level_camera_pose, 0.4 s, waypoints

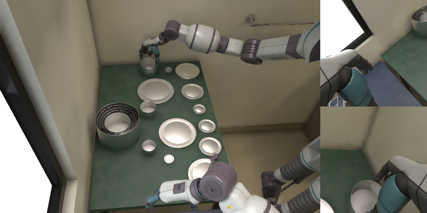R -62 1058 1386, -10 99 -13, -81 0 58, 64, tips 21 0 153, 21 115 155, 8 54 93. L 46 928 428, -1 100 1, 100 1 -10, 119, tips 21 14 152, 30 -130 154, 5 -130 155. Base. Camera 1141, 0 72 69, 100 0 0
R485764596490599487419500558064t500500500i500500500m500500500 L512732357499600501600501490119t500500500i500500500m500500500 B500500500

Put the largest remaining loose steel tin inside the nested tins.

R485766596490599487419499558064i501499500
